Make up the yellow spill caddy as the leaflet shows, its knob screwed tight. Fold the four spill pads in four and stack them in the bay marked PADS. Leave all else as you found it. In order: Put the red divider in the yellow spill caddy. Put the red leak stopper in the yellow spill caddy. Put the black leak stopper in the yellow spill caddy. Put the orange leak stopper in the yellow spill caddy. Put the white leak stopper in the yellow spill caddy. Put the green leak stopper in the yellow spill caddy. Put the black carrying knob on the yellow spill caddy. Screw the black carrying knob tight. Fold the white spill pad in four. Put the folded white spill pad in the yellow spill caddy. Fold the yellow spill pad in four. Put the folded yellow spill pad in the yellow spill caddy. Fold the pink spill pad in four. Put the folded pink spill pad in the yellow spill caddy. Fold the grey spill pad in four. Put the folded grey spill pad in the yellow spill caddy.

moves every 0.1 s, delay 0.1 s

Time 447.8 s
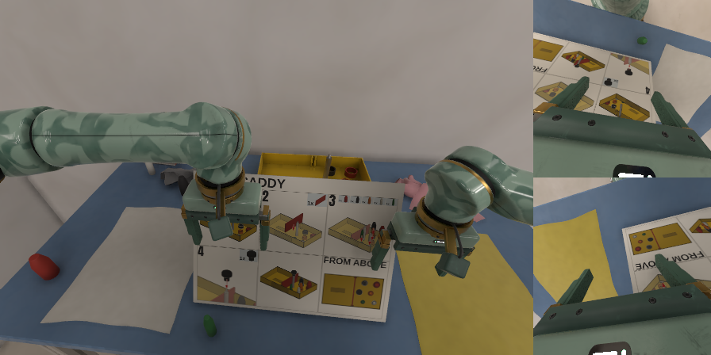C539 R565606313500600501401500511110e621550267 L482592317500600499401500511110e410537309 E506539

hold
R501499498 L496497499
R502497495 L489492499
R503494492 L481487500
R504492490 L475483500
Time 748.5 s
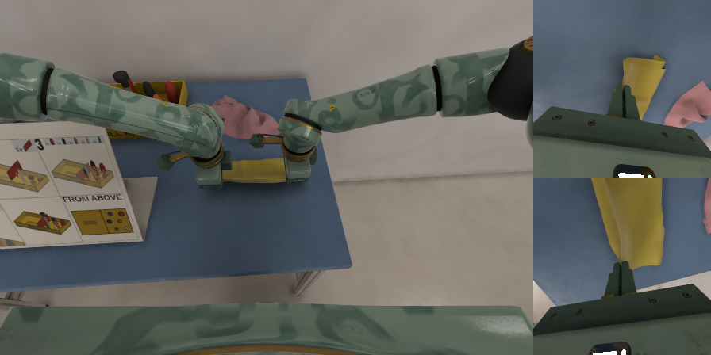C558 R513631337499599514494486599002e574541310 L468631333499599514494486599003e409539308 E500557

R502514479503500500500 L502514479503500500500
R501512479503500500500 L502513479
R501511479502500500500 L501512479502500500500
R501510480502500500500 L501511480503500500500
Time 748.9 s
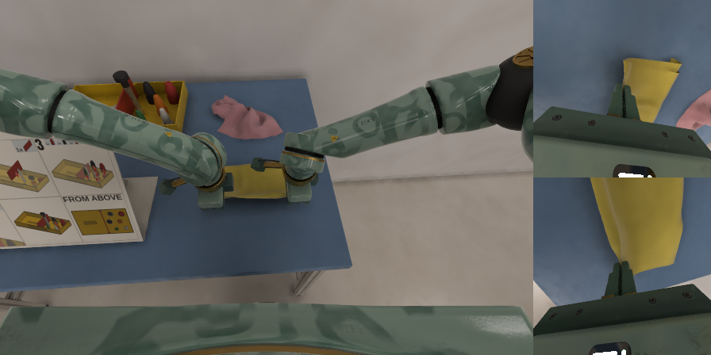C558 R514638327499598518494482598002e575545309 L468638323498599517494483598003e409543308 E500557

R502509481502500500500 L501509481
R502509482502500500500 L502508482502500500500
R501508484502500500500 L502507484502500500500
R501506486502500500500 L501506486502500500500
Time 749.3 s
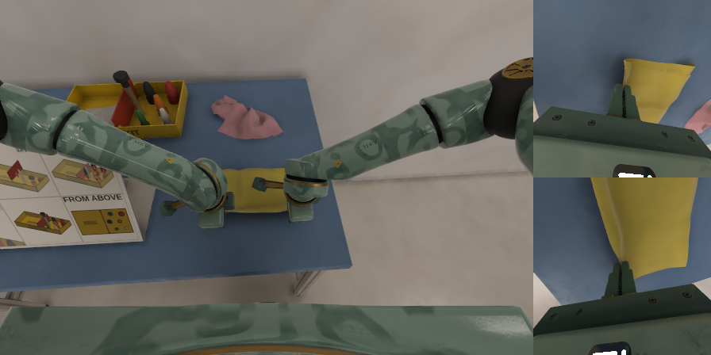C558 R514643319499598521494479598002e575548309 L469642315498598521495479598003e410547307 E500557

R500503491 L500504491
hold
hold
L500499500
R500499500500500500537 L500499500500500500537
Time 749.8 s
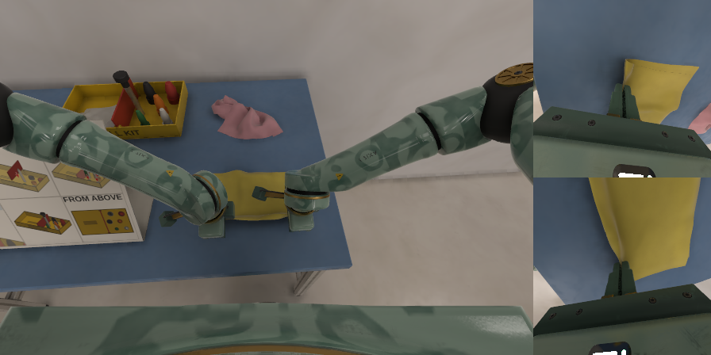C558 R514644316499597522494478597002e575550309 L469644312498598522494478597003e410550307 E500557

hold
hold
hold
hold
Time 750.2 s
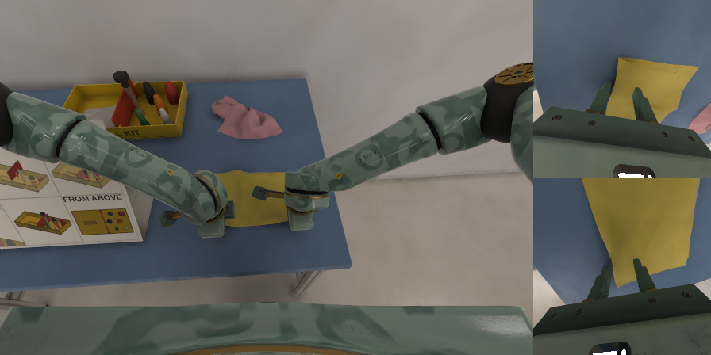C558 R514644316499598522494478597039e575550309 L469643312498598522494478597040e410549307 E500557

hold
R500498499 L500498499
R501489498 L500489498
R501480497 L500479497499500500500
R500481496499500500500 L500480497
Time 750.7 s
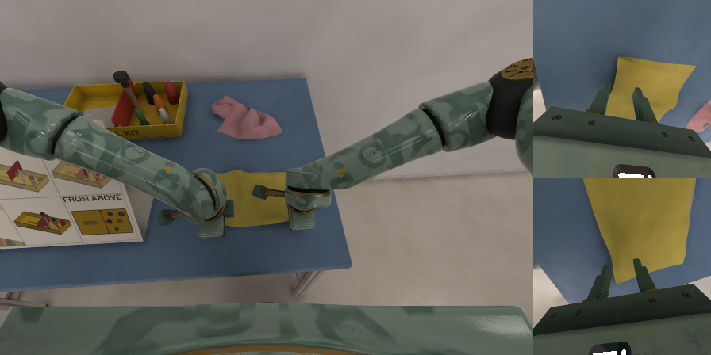C558 R515641316499597522494478597039e576548309 L469640311499598522494478597040e410548307 E500557

R500486497498501500500 L501486498498501500500
R499492499498502500500 L501492501498502500500
R499496499498503500500 L500496503498503499500
R499498498498504500500 L499498506499504499500
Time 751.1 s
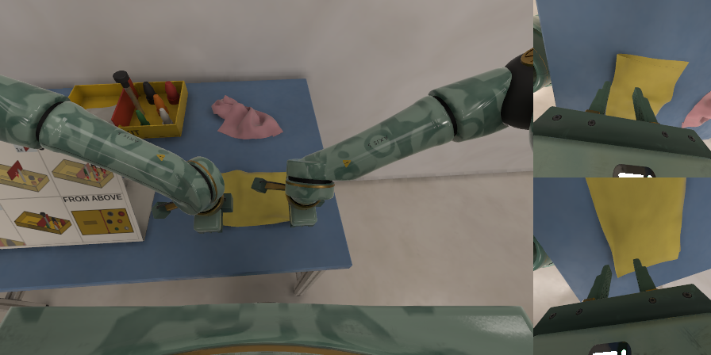C558 R514635315499598520496480598039e577544309 L469635311499598519496481598040e408543307 E500557

R499498497498506500500 L500498508499506499500
R499499496498509499500 L501498510498509499500
R498499496498511499500 L501499513498511499500
R496498496498512500500 L501499515498513499500
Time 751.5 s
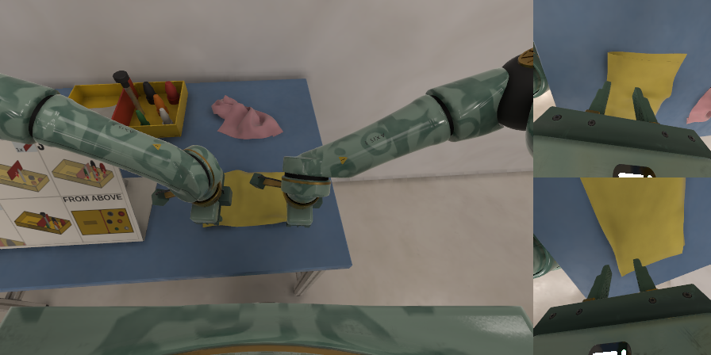C558 R514635314502599517507483598039e576545309 L469634315503599517507483598040e406542307 E500557

R496498496499513501500 L502498516498514498500
R495499495499515500500 L503498518498515498500
R494499495498516500500 L504499519497517498500
R493499496498517501500 L505499519497518499500
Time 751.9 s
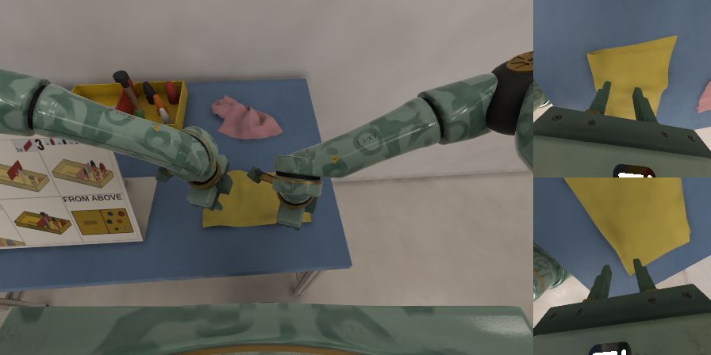C558 R512634312505599514528486595039e574547309 L471634323508599512528486595040e405541306 E500557

R492499496498518501500 L506499519498518499500
R492500496498518501500 L507499519498518499500
R491499497498517501500 L507500517497518499500
R491499498499516501500 L507500515497517499500
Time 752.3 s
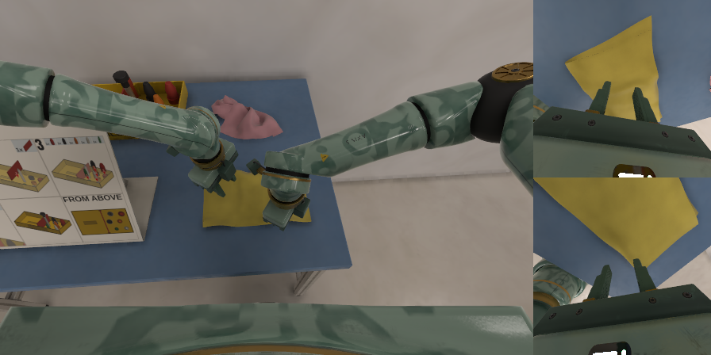C558 R508634311506599509553489584039e572550309 L474634331513599504553490584040e408541307 E500557

R491500499499516501500 L507500513498516500500
R491500499499515501500 L507500512498515500500
R491500499499514501500 L507500511498514500500
R491501500499513501500 L508500510498514500500
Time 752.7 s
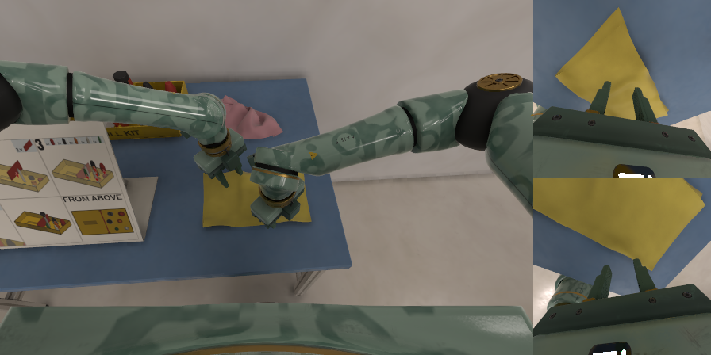C558 R504634310506600506572492569039e569554309 L477634337513599497571492570040e412544309 E500557

R491501500499513501500 L507501509498513500500
R491501500499513501500 L507502508498513501500
R491501501499513501500 L508502508499513501500
R491503501499513501500 L508502507499513501500
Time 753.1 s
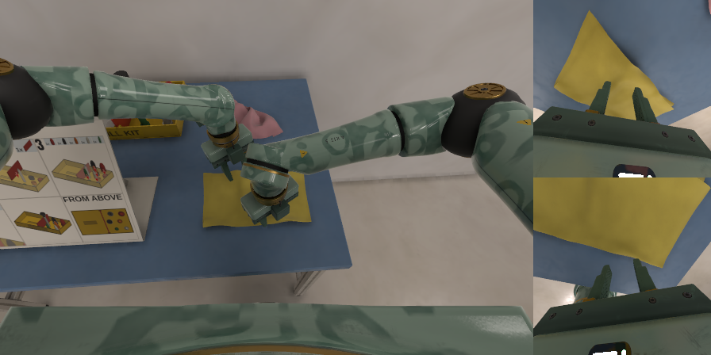C558 R501635310505600503583494556039e567557308 L480634341512599492583495556040e419548310 E500557

R491503502500512502500 L507502506499513501500
R491502502500512502500 L507503505498512501500
R492503502500512501500 L507503505499511501500
R492503503500511501500 L507503505499511500500
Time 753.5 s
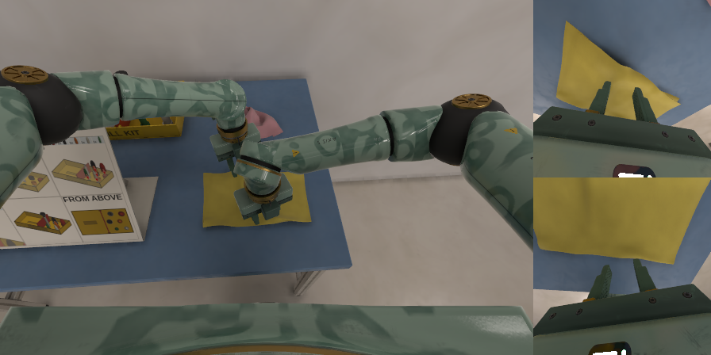C558 R496636311503600501593497537039e564560308 L484636344508599487593497537040e426551311 E500557

R492503503500511501500 L507503504499511501500
R492503503500511501500 L506503503499511501500
R493502504500510501500 L506503502499510501500
R494502503500509501500 L506503502499509501500
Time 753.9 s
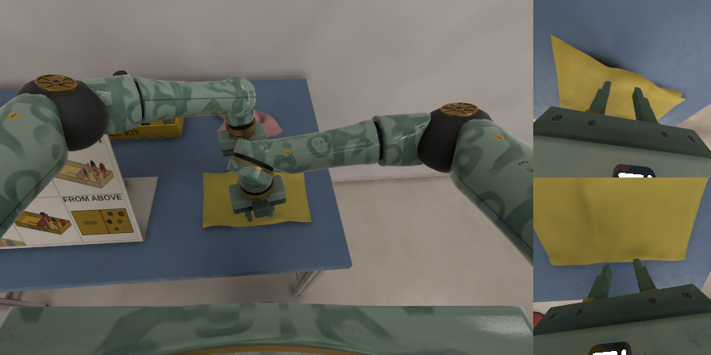C558 R493638313502600500598498521039e562563307 L487637346505599484598499521040e433554311 E500557

R494503503500509501500 L505502502500509501500
R495503503500508501500 L504502501500508500500
R495502503500507501500 L504502500500507500500
R497501501 L503502500500504501500
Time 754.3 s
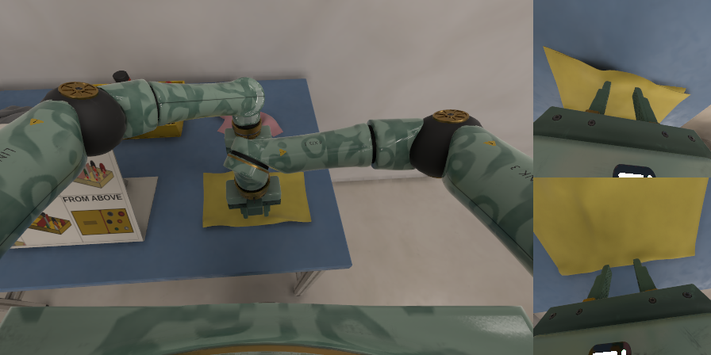C558 R491639315501600500600499508039e560565306 L489638346502598482600499508040e438557310 E500557

R499500500500502500500
hold
L499499500
hold
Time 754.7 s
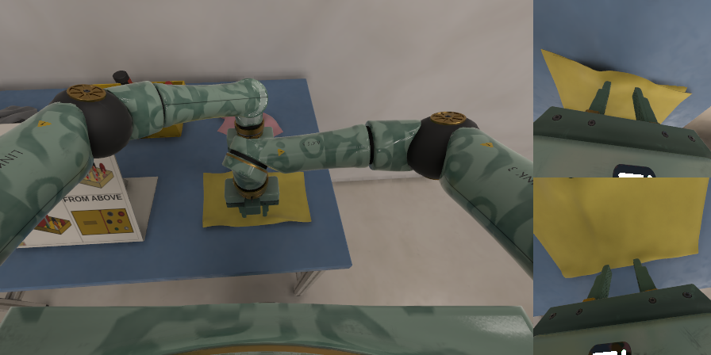C558 R490639315500600500600500505039e559566306 L490639346501598482600500506040e440557310 E500557

hold
hold
L500499501
hold
hold
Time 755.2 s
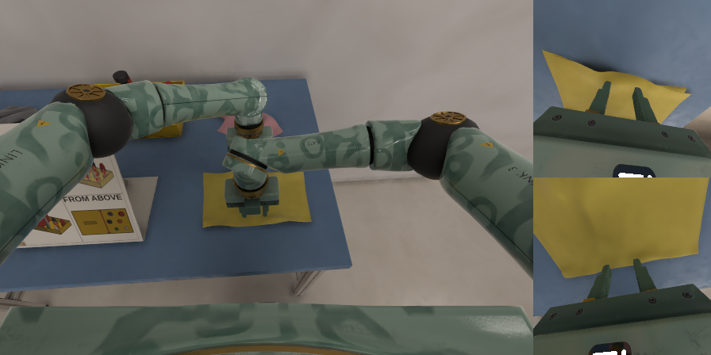C558 R490639315500600500600500505039e560566306 L489638347501598483600500506040e440557310 E500557

L500500499
hold
R501503499
R502510498
R502514497501499500500
R502514497501499501500
